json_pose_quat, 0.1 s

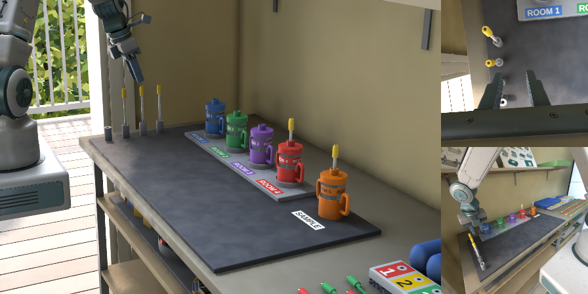R 484 347 207, 34 0 -94, 2 -100 1, 32. Base. Camera -119 -1502 656, 40 86 -33, 91 -42 0
{"arm": {"position": [0.484, 0.347, 0.207], "rotation": [0.002, 0.985, 0.008, 0.175], "gripper": 0.032}, "base": [0.000, 0.000, 0.000]}

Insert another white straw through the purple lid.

{"arm": {"position": [0.469, 0.380, 0.201], "rotation": [-0.001, 0.984, 0.008, 0.178]}}
